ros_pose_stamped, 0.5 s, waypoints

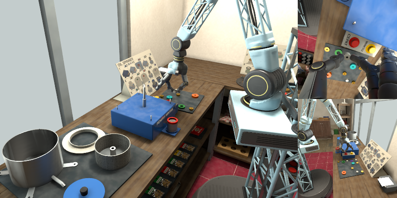R 463 -265 161, 4 -1 -100, 100 -2 4, 17, tips 0 -22 175, 30 107 171, 0 18 178, -30 105 171. Base. Camera 375 1023 755, 17 -87 -46, -98 -20 1
pose: {position: {x: 0.4631, y: -0.2645, z: 0.1608}, orientation: {x: 0.715, y: 0.698, z: 0.012, w: 0.017}}
gripper: {position: 0.0166}
thumb: {thumb_x: 0.0000, thumb_y: -0.0221, thumb_z: 0.1753}
index: {index_x: 0.0303, index_y: 0.1070, index_z: 0.1709}
middle: {middle_x: 0.0000, middle_y: 0.0179, middle_z: 0.1776}
ring: {ring_x: -0.0303, ring_y: 0.1050, ring_z: 0.1715}
base: {forward: 0.0000, left: 0.0000, turn_left: 0.000}

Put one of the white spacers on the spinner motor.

pose: {position: {x: 0.4799, y: -0.1705, z: 0.1928}, orientation: {x: 0.747, y: 0.665, z: 0.016, w: 0.015}}
gripper: {position: 0.0022}
thumb: {thumb_x: 0.0000, thumb_y: -0.0155, thumb_z: 0.1733}
index: {index_x: 0.0303, index_y: 0.1038, index_z: 0.1729}
middle: {middle_x: 0.0000, middle_y: 0.0083, middle_z: 0.1736}
ring: {ring_x: -0.0303, ring_y: 0.0950, ring_z: 0.1760}
